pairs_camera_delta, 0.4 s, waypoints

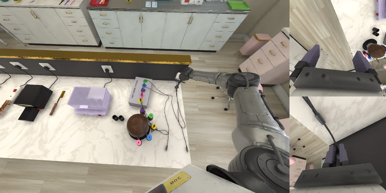R 308 -149 892, -5 11 99, -93 -36 0, 13. L -484 277 244, 0 44 90, 63 -70 34, 94. Base. Head -26 64. Camera 821, 0 -44 -90

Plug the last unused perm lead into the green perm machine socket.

R: position x=-43 y=-20 z=-42 rotation rx=+11.9 ry=-7.9 rz=+23.9 grip=-13 | L: position x=+0 y=+0 z=+0 | base forward=+0 left=+0 turn_left=+0.0
